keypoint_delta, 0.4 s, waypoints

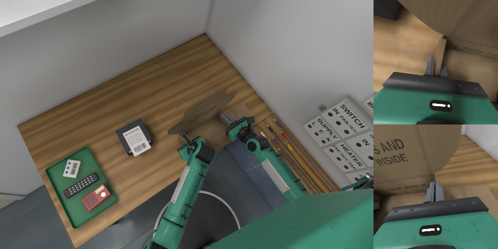R 252 924 399, -52 39 76, 83 0 56, 3. L 73 966 268, -25 89 39, 83 -1 56, 10. Camera 1839, 8 93 35, 100 -8 0

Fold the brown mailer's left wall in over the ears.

R500504499480498487519499514 L496518501492499497500498502
